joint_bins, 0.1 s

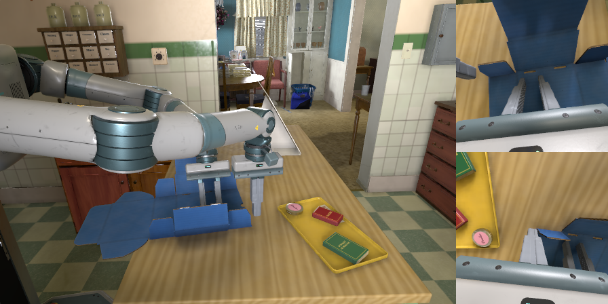R joints 83 20 -93 61 87 -82 -49, 757 -163 55, 0 0 -100, -100 0 0, 0. L joints 72 12 -89 80 86 -57 -27, 635 -128 19, 0 -51 -86, -100 0 0, 30. Torso joints 751. Base. Camera 585 -827 523, 13 91 -39, 99 -16 -3

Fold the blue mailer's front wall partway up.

129 130 128 132 128 127 130 0 128 128 128 128 128 128 128 60 128 128 128 128
